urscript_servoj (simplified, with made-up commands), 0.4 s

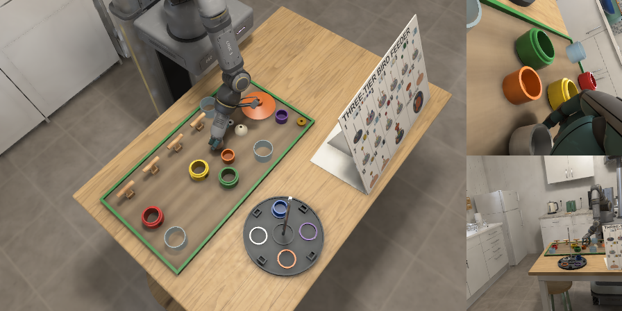R joints 29 40 9 126 -95 42 132, 346 -214 32, -24 -9 -97, 33 -94 0, 27, tips 13 12 105, 13 67 106, 5 37 62. Torso joints 558. Base. Camera 805 -573 1001, -35 32 -88, 76 65 -7
servoj([0.4988, 0.6966, 0.1562, 2.1982, -1.6519, 0.7304, 2.3114])
rq_move(170)
set_thumb([0.013, 0.012, 0.105])
set_index([0.013, 0.067, 0.106])
set_middle([0.005, 0.037, 0.062])
set_torso([0.558])
set_base([0.000, 0.000, 0.0000])

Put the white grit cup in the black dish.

rq_move(189)
set_thumb([0.013, 0.015, 0.105])
set_index([0.013, 0.063, 0.106])
set_base([0.000, 0.000, 0.0006])
